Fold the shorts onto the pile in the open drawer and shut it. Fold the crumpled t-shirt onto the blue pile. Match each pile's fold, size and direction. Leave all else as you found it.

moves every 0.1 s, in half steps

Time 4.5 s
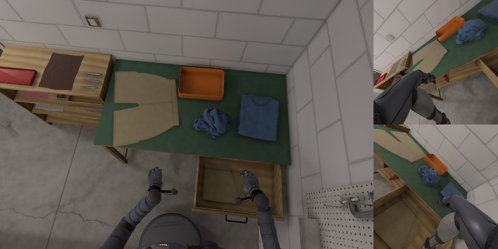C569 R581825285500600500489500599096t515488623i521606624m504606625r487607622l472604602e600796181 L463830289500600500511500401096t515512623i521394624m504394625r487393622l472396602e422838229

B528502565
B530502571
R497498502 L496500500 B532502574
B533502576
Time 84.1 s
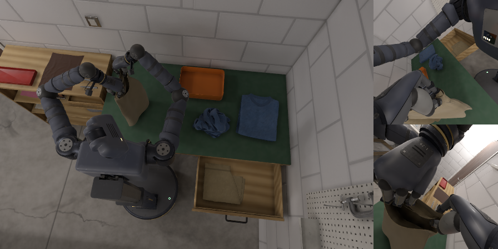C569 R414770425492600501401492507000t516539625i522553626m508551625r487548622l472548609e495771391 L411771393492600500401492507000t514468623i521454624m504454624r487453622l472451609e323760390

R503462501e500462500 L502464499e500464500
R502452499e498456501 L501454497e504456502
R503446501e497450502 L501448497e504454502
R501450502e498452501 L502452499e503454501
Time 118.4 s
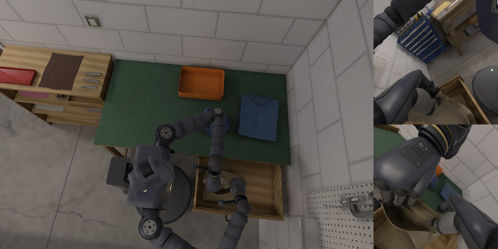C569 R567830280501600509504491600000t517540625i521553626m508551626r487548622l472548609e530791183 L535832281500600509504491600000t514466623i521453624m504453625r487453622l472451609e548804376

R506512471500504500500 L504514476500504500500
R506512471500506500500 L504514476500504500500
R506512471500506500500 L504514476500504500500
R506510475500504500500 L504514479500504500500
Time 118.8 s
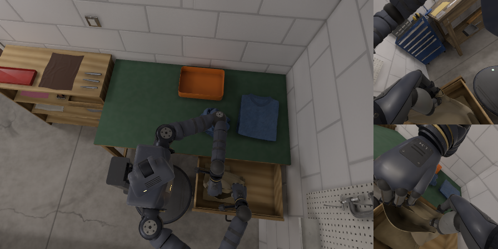C569 R569834273501600509508491599000t517540625i521553626m508551626r487548622l472548609e527792179 L537835275501600509507491599000t514466623i521453624m504453625r487453622l472451609e550805371

R504508479 L504512484500504500500
R502506485500502500500 L503508489
R503504489 L501506490500502500500
R501502495500502500500
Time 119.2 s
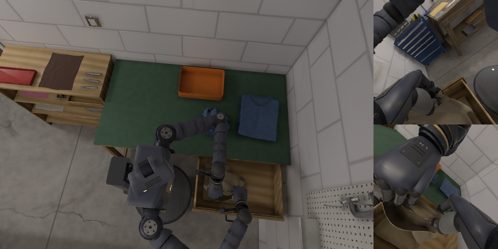C569 R570835270501600509509491599000t517540625i521553626m508551626r487548622l472548609e525793177 L538836273501600509509491599000t514466623i521453624m504453625r487453622l472451609e550806369

hold
hold
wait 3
R499500494 L498504497
R497504490 L498508492
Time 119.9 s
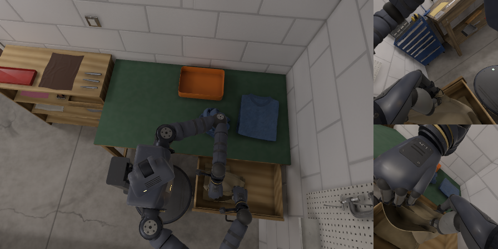C569 R570835270501600509509491599000t517540625i521553626m508551626r487548622l472548609e525793177 L538837273501600509509491599000t514466623i521453624m504453625r487453622l472451609e551806369

R496508486 L496512486
R497510483500502500500 L497514483
R498514480 L496516481500502500500
R497516479 L495518480
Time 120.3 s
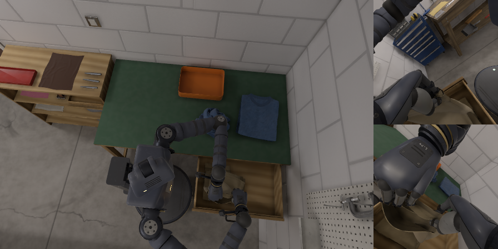C569 R570838267501600509510491599000t517540625i521553626m508551626r487548622l472548609e523795174 L538839270501600509510491599000t514466623i521453624m504453625r487453622l472451609e551808366

R497516476498502501500 L496520477
R497516476 L496520477498502501500
R496516474 L496518477
R496516474500502500500e482500483 L496518477
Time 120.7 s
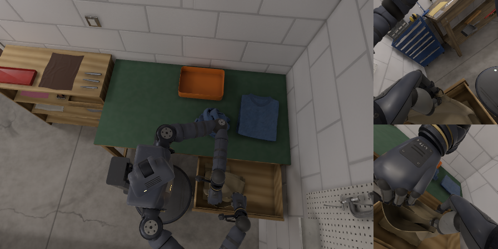C569 R570842261501600508511491599000t517540625i521553626m508551626r487548622l472548609e520797171 L537843265501600508511492599000t514466623i521453624m504453625r487453622l472451609e552810362

R496516477 L494520478500502500500
R496516477 L495520480
R497516479 L496518481
R498512480500502500500 L496516481
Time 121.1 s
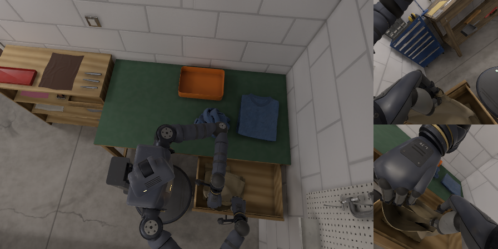C569 R569846257501600509512491599000t517540625i521553626m508551626r487548622l472548609e517798169 L537847261501600508512491599000t514466623i521453624m504453625r487453622l472451609e552813357

R498508485 L496512486
R497504490 L497508490
R498502497
R499500498
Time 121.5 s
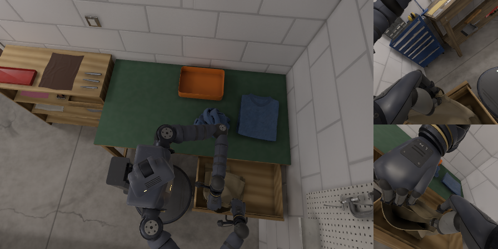C569 R569847254501600509512491599000t517540625i521553626m508551626r487548622l472548609e516798167 L537848259501600509512491599000t514466623i521453624m504453625r487453622l472451609e552813355

L497502499
hold
hold
R497502499 L497506499
R498514501e500514500 L497518499e500514500
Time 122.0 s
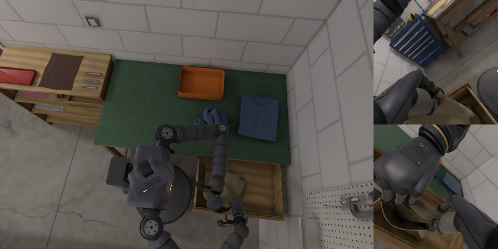C569 R569848254501600509512491599000t517540625i521553626m508551626r487548622l472548609e516799167 L537849259501600508512492599000t514466623i521453624m504453625r487453622l472451609e552814356

R500530500e500530500 L497534499e500530500
R499542498e500540500 L497544499e500540500
R499544498e499542498 L497548499e500544500
R499538498e500542500 L497542499e500542500
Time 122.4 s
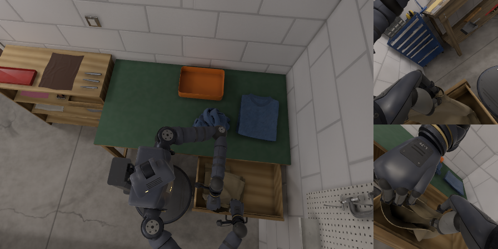C569 R569858254501600509512491599000t517540625i521553626m508551626r487548622l472548609e516807167 L537859259501600508512492599000t514466623i521453624m504453625r487453622l472451609e552822356

R498524501e500532500 L497528499e502532499
hold
hold
hold
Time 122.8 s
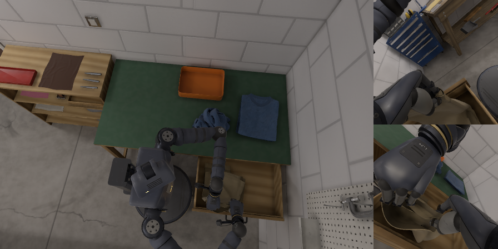C569 R569860255501600509512491599000t517540625i521553626m508551626r487548622l472548609e516811167 L537861259501600508512492599000t514466623i521453624m504453625r487453622l472451609e552825356

hold
R499500498
hold
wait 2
R498504501 L497506502
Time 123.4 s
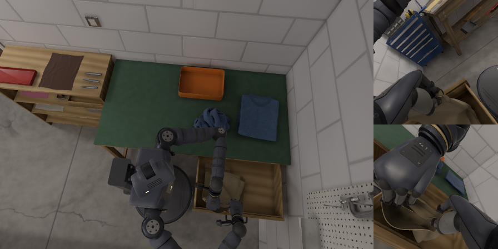C569 R569860254501600509512491599000t517540625i521553626m508551626r487548622l472548609e516811167 L537861259501600508512492599000t514466623i521453624m504453625r487453622l472451609e552825356

R500510504 L498512504500502500500
R501516509 L498518508
R500520512 L500524512
R500524516 L499526514501500502500
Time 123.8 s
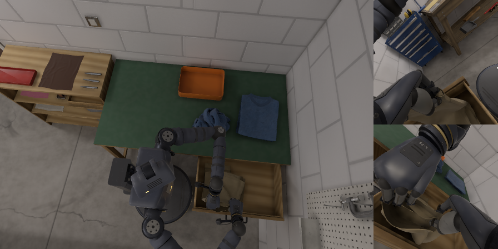C569 R569863256501600509512491599000t517540625i521553626m508551626r487548622l472548609e517812169 L537864260501600508512492599000t514466623i521453624m504453625r487453622l472451609e551827358

R502526520 L500528519
R502524522 L499528522503500501500
R501522525 L498524524
R502520527 L500522528504502500500
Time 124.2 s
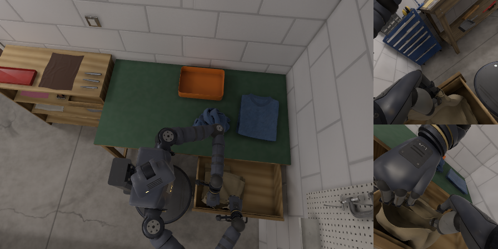C569 R570869261501600509512491599000t517540625i521553626m508551626r487548622l472548609e520815172 L538870265501600510512490599000t514466623i521453624m504453625r487453622l472451609e549830362

R503518528 L501520529506502499500
R502516531 L500518531504500500500
R502514531 L500518531504500500500
R502514531 L500518531504500500500
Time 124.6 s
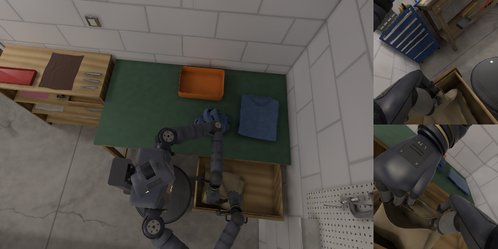C569 R571872267501600508512491599000t517540625i521553626m508551626r487548622l472548609e523817176 L539873271502599513513487598000t514466623i521453624m504453625r487453622l472451609e548830368

R502514531e517502520 L500516531504500500500
R501516529 L501518529505500501500
R501514529 L501520529507500500500
R501518529 L500520528506500499500
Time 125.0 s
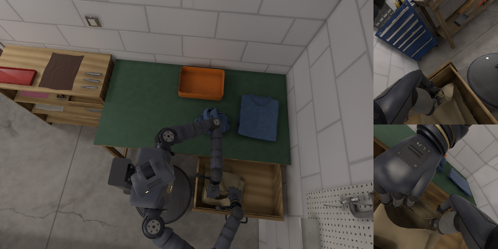C569 R572876274501600509512491599000t517540625i521553626m508551626r487548622l472548609e527818181 L540877278502599517513483598000t514466623i521453624m504453625r487453622l472451609e546830373

R502520527 L500520528506500499500
R502520527 L500522528507500500500
R500520528503500501500 L499524526507500500500
R502520527 L499524526506500499500
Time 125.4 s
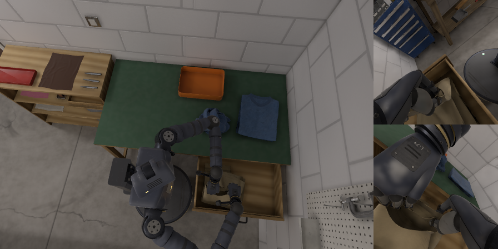C569 R572880280501600509512491599000t517540625i521553626m508551626r487548622l472548609e530821186 L540881284502598521513479597000t514466623i521453624m504453625r487453622l472451609e544831376

R501520525 L499522526506500499500
R502522527502500499500 L499524526507500500500
R502522527 L499524526507500500500
R501522525e510506520 L499524526506500499500
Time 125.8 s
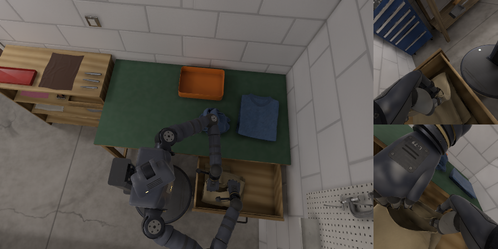C569 R573885286501599510512490599000t517540625i521553626m508551626r487548622l472548609e532825191 L541886290503597526512474596000t514466623i521453624m504453625r487453622l472451609e542831380

R501522525502502499500 L498526524506500499500
R502520522 L499524522505500501500
R501518518503500501500 L500520519505500501500
R500514512 L499516514504500500500
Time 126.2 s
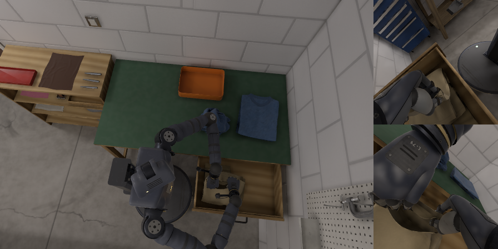C569 R574890291501599511512489599000t517540625i521553626m508551626r487548622l472548609e533827195 L541891295503596529512471595000t514466623i521453624m504453625r487453622l472451609e540832382

R500508507 L499512510
R499504505 L497508507502500499500
L497506502
hold
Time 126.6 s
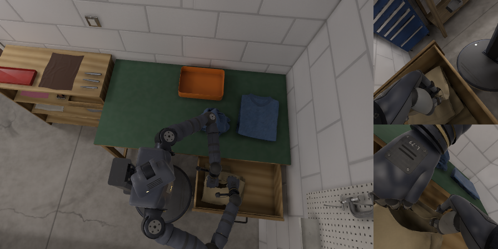C569 R574891292501599512512488599000t517540625i521553626m508551626r487548622l472548609e533828196 L542892297504595530512469594000t513465623i521453624m503452626r487453622l472451609e539833383

hold
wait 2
R498502504 L497504502
R499504505 L497506507
R500506507 L498508508503500501500
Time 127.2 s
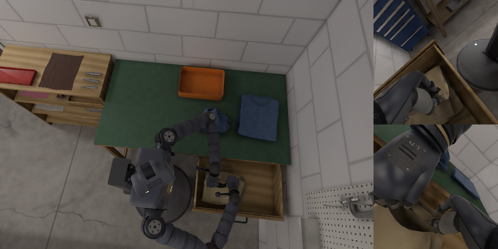C569 R574892293501599512512488599000t517540625i521553626m508551626r487548622l472548609e534828197 L542893297504595531512469594000t513465623i521453624m503452626r487453622l472451609e539833384

R500508507 L497508507
R500508507 L497510507
R498506508 L498510508
R498506508502500499500 L498508508503500501500
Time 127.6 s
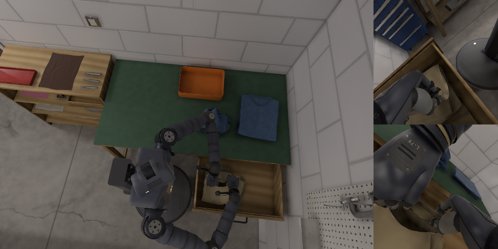C569 R574893295501599512512488599000t517540625i521553626m508551626r487548622l472548609e534829199 L542894299504595532512468594000t513465623i521453624m503452626r487453622l472451609e538833384

R498506508 L498508508
R500506507 L498510508
R500508507 L498510508
R500508507 L498508508502500499500
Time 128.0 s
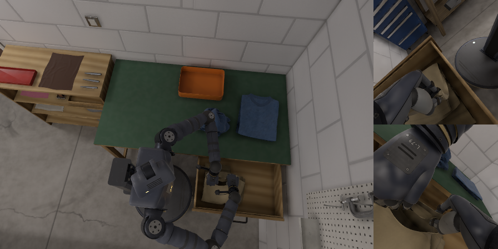C569 R574895297502599512512488598000t517540625i521553626m508551626r487548622l472548609e534831200 L542896301504595532512467594000t513465623i521453624m503452626r487453622l472451609e537833386

R500508507 L498508508
R498506508 L498510508503500501500e499496503
R500506507 L498510508e499496503
R500508507 L498508508e498498504
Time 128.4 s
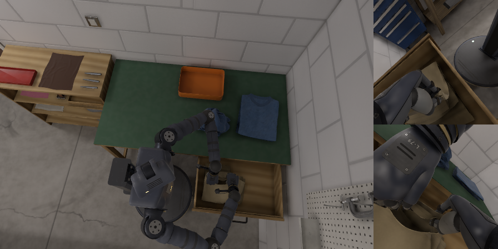C569 R574897299502599512512488598000t517540625i521553626m508551626r487548622l472548609e534832202 L542897303504594534512466593000t513465623i521453624m503452626r487453622l472451609e537832386

R500508507 L498510508503500501500
R500506507 L498510508
R500508507503500501500 L497510507
R500508507 L498510508502498499500
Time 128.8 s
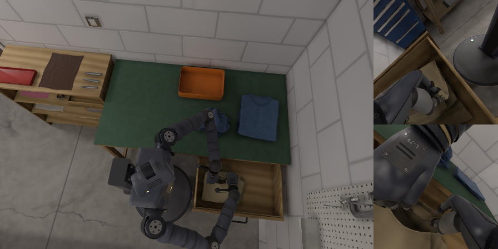C569 R575898300502599513512487598000t517540625i521553626m508551626r487548622l472548609e534833204 L542899304504594535512465593000t513465623i521453624m503452626r487453622l472451609e536833387

R500508507 L498510508
R500506507 L498508508503500501500
R500506507 L498508508
R500506507 L497510507
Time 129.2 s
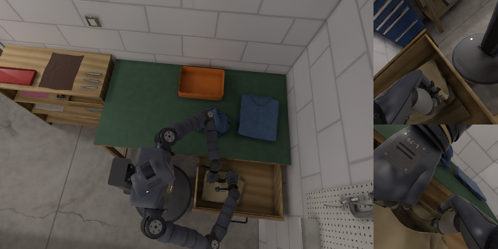C569 R575900302501599513512487598000t517540625i521553626m508551626r487548622l472548609e534835206 L543901306504593536512464592000t513465623i521453624m503452626r487453622l472451609e536833388

R500508507 L497510507502500499500
R500508507 L498510508
R500508507 L498510508
R500508507 L498510508503500501500
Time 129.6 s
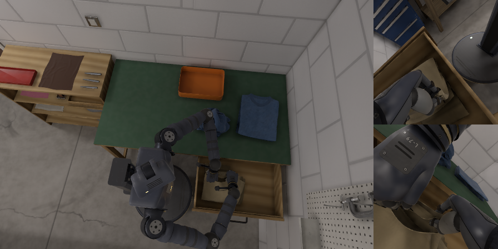C569 R575902304501599513512487598000t517540625i521553626m508551626r487548622l472548609e534836208 L543902308504593537512463592000t513465623i521453624m503452626r487453622l472451609e535833389

R498506508 L497510507
R498506508502500499500 L497510507
R500508507 L498510508
R500508507 L498510508503500501500
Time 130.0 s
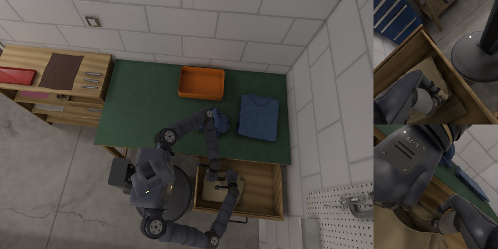C569 R575904306502599514512486598000t517540625i521553626m508551626r487548622l472548609e534837210 L543904309504593537512462592000t513465623i521453624m503452626r487453622l472451609e534834389

R500506507 L498510508
R500508507 L498510508
R500508507 L498510508502500499500
R500508507 L498510508
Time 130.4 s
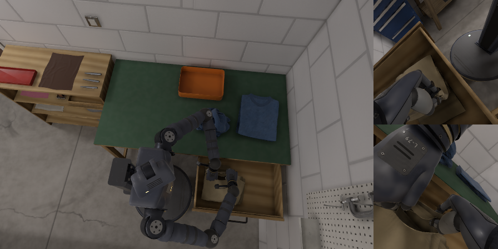C569 R575906307502599514512486598000t517540625i521553626m508551626r487548622l472548609e534839212 L543906311505592538512461591000t513465623i521453624m503452626r487453622l472451609e533834390

R500508507 L498510508
R500508507 L497510507
R500506507503500501500 L497510507503498501500
R500506507 L498510508
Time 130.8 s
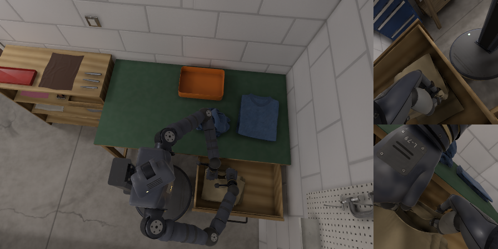C569 R576908309502599515512485598000t517540625i521553626m508551626r487548622l472548609e534840214 L543908313504592539511460591000t513465623i521453624m503452626r487453622l472451609e533834391

R500508507 L498510508
R500508507 L495510508
R499508505 L495512508
R499508505 L498512508
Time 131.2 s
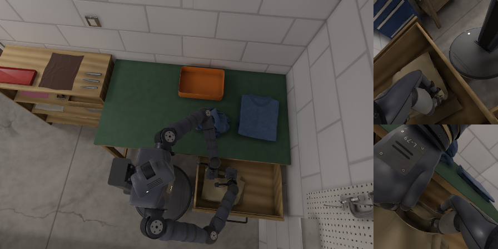C569 R576910311502599515512485598000t517540625i521553626m508551626r487548622l472548609e534842216 L543910314504592539511460591000t513465623i521453624m503452626r487453622l472451609e532835391

R500508507502500499500e501502509 L498510508
R500508507 L498510508503500501500
R500508507 L498512508
R500508507 L497512507
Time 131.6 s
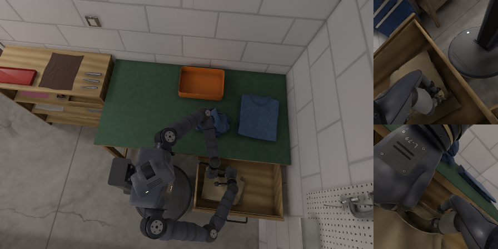C569 R576912312502599515512485598000t517540625i521553626m508551626r487548622l472548609e534842218 L544912316504591540511460591000t513465623i521453624m503452626r487453622l472451609e531835392

R500508507 L498510508
R500508507 L498510508
R500508507503498501500 L497510507502498499500
R499508505 L497512507
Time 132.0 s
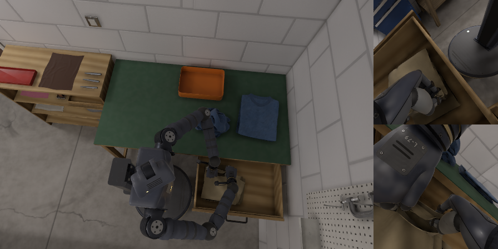C569 R576913314502599516511484598000t517540625i521553626m508551626r487548622l472548609e533844220 L544913317504591541510459591000t513465623i521453624m503452626r487453622l472451609e530835393

R499508505 L498512508
R500508507 L498510508
R500508507 L496510509
R500508507 L496512509503500501500
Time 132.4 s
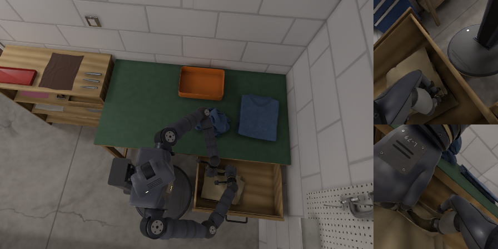C569 R576915316502599516511484598000t517540625i521553626m508551626r487548622l472548609e532845223 L544915319504591541510459591000t513465623i521453624m503452626r487453622l472451609e530835393

R500508507 L498512508
R500508504502500499500 L497512507
R500508507 L498512508
R500508507 L498512508
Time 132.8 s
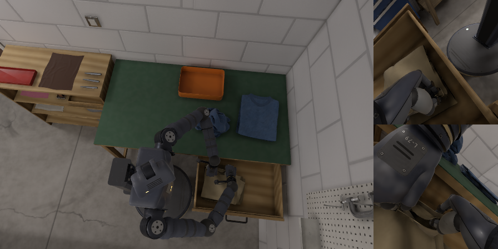C569 R577917317502599517511483598000t517540625i521553626m508551626r487548622l472548609e532847225 L544917320504591541510458590000t513465623i521453625m503452626r487453622l472451609e529836394

R500508507 L496512509
R500498500 L499498498
R499498498 L497494495
hold
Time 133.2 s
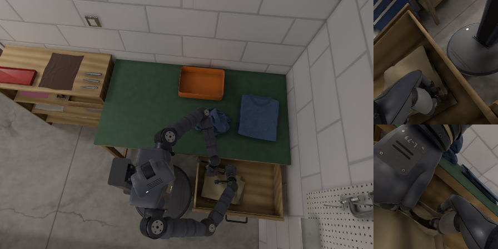C569 R577917317502599517511483598000t517540625i521553626m508551626r487548622l472548609e532847225 L544917320504591541510458590000t513465623i521453625m503452626r487453622l472451609e529836393

hold
hold
R497500499
R497500499 L496502500
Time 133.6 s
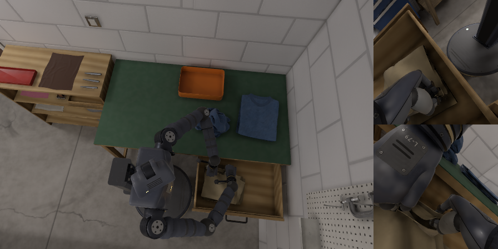C569 R577917317502599517511483598000t517540625i521553626m508551626r487548622l472548609e532847225 L544917320504591541510458590000t513465623i521453625m503452626r487453622l472451609e529836393

R497502502503500501500 L494504501503500501500
R498502508507500500500 L495508503504498500500
R498504513510500501500 L496510505506498499500
R497504514507500500500 L498510504
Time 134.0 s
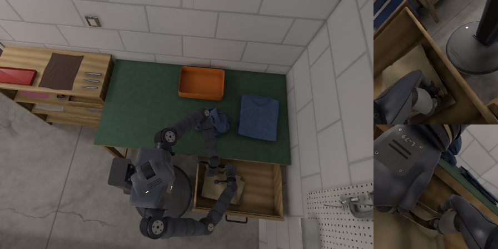C569 R577918319502598521511478597000t517540625i521553626m508551626r487548622l472548609e530849226 L544918320504590544509456589000t513465623i521453625m503452626r487453622l472451609e529837393

R497504514507500500500 L497508502504500500500
R497502511 L497506502
R499502505503500501500
hold
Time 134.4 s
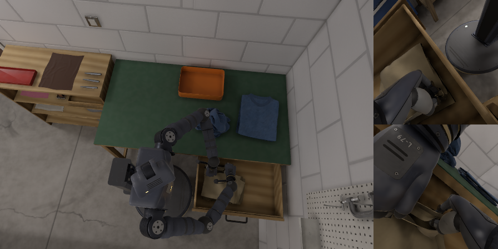C569 R576918321502597524511476596000t517540625i521553626m508551626r487548622l472548609e529851228 L544919321504589545509454589000t513465623i521453625m503452626r487453622l472451609e530837392

hold
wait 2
R499500503502500499500t505542475i497473487m497487493l500501500 L499500503502500499500t507464481i497522488m502512493r500499500l500500501
R500500504503500498500t502527487i498486493m497495496r500506500l499506501 L501500506504500500500t505476490i499509494m501502496r500493500l499494501
R501500506504500500500t499502497i500505499m498507499r500513500l499516501 L501500506t502496499i500489501m500488500r500487500l499489501
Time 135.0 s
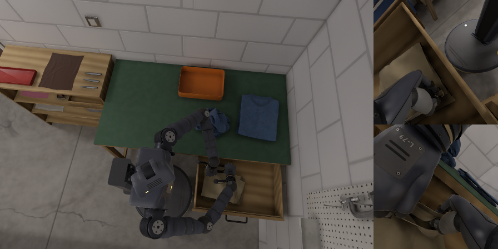C569 R576918322503597526510474596000t516540625i521553627m504551626r487548622l472550609e528852228 L544919322505588547509453588000t513465623i521453625m503452626r487451622l472450610e530837392

R501500506504500500500t499489500i500512500m500513500r500516500l500517500 L501500506t502507502i500483502m501481502r500484500l500481501
R502498508t499486500i501513499m499514500 L500502507502500499500t501510502i499483500m501484500l501487500
R501498509503500498500t499485501i500510498m499510500r500507500l501506499 L501500506503500498500t501511502i498486499m501489499r500493500l501493499
R500500507504500500500t499490500i500503499m500504500 L501500506504500500500t500504501i498490499l501498499
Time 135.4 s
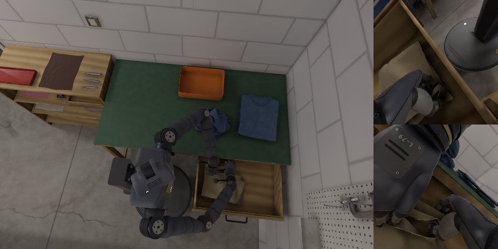C569 R577918324503596529510471595025t515527624i521567625m504566625r487565622l472567609e528853230 L544919323505587548509451587025t515473624i521433625m505433625r487435622l472433610e530837393

R500502504504500500500t500497500i500499500m500500501 L501500506m500499500
R501500506t500504500i500502501m500501500r500498500l500498500 L501500506503502501500t500499500i500497500m499502500
R500498507503500498500t501514498i500498499m500498499 L501500506i501500501
R500496507504500500500t502523494i500494498m500496498 L501498506502500499500i501501501
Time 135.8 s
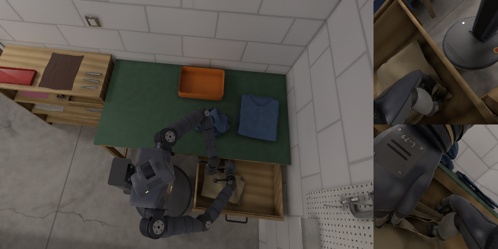C569 R577918325504595531510469595023t515529624i521567625m504567625r487564622l472566609e527854231 L544919324505587550510450586026t515472624i520429625m504433625r487435622l473432609e530836393

R500492504504500500500t502524492i500490497m500494498 L501492506i501502501
R501486506506500499500t501515495 L501486509504500500500i500503500
R502480508509500499500t500504499i500498500m500498500r500499500l500499500e504494495 L501482509i500503500m500501501
R503474505t499498501i500500501r500498500l500498500 L501476506t500494499i500503499m500501500r500503500l500504500
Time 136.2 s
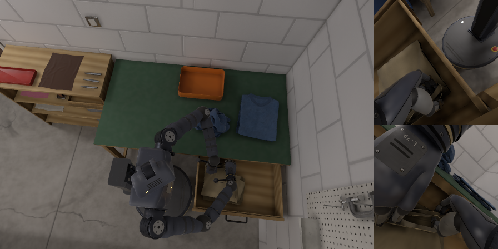C569 R577915327504593536510464593002t517545620i521562624m504562624r487563622l472565609e527854230 L545916326506585552509448585024t515472624i521432625m504434625r487435622l473432609e530835394

R503470501t499496502i500501501m500501501 L501470502t501487496i500506498m501503499
R501468497t499495502m500501501r500498500l500498500 L498468497t500501500i500501500m501500500r500499500l500499500
R502462496500500500500t499496502i500501500r500498500l500498500 L498468492
R504458495t499497501m500503501r500498500l500498500 L498470489497500499500t499508502
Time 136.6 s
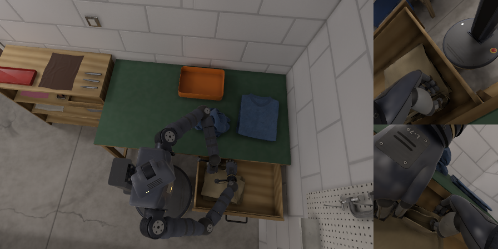C569 R578910325504594535510465593006t516539622i521563625m504557624r487561622l472563609e529851226 L545910326506585552509448585018t515469623i521435625m505435625r487435622l473433609e530832395

R505458492497500499500t500498501r500498500l500498500 L496472486496500500500
R503460489t500499501 L495474484
R502468485497498499500t500499501 L496476481498500501500
R503478477 L496478477497500499500
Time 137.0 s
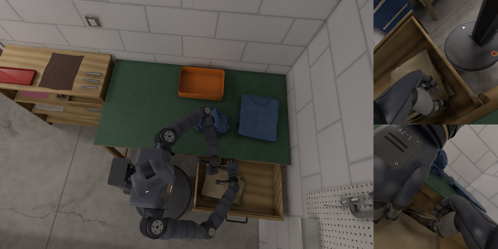C569 R578903322504594534510466594011t516536624i521563625m504561625r487559622l472561609e531847221 L544904322505587550509450586022t515472624i521434625m505435625r487434622l473432609e531831394

R502480476498500501500i500501501 L496480474497500499500
R502482473497500502500 L496482474498500501500
R501484474t500492500i500502500m500504500r500507500l500507500e508480474 L496484474498500501500
R502490476i500501500e503484475 L497486476
